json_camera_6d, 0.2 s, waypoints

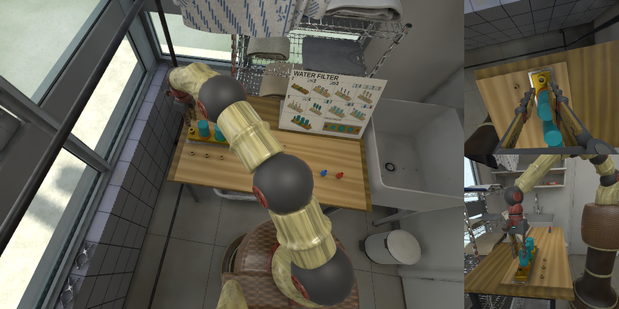R -207 -168 1087, 0 43 90, 32 -86 41, 28. Base. Camera 1069, 0 -44 -90
{"arm": {"position": [-0.207, -0.168, 1.087], "rotation": [-0.949, -0.287, 0.132, 0.316, -0.856, 0.409], "gripper": 0.028}, "base": [0.000, 0.000, 0.000]}

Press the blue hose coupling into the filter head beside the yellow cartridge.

{"arm": {"position": [-0.177, -0.173, 1.056], "rotation": [-0.949, -0.288, 0.130, 0.316, -0.850, 0.421], "gripper": 0.028}, "base": [0.001, 0.001, 0.000]}
